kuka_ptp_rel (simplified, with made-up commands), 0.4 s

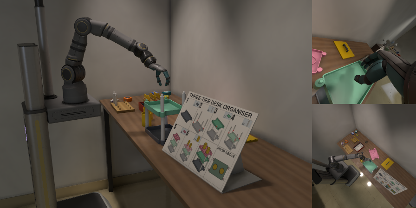R joints 52 13 23 108 119 -32 -95, 453 -311 267, 14 -12 -98, 34 -93 16, 33, tips 13 16 104, 18 62 106, 4 62 105. Torso joints 572. Base. Camera -263 -1693 580, 42 87 -26, 90 -44 -2

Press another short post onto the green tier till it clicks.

PTP_REL {A1 -9.29, A2 -3.19, A3 1.08, A4 12.50, A5 -38.16, A6 3.04, A7 39.83}
GRIP(32.9)
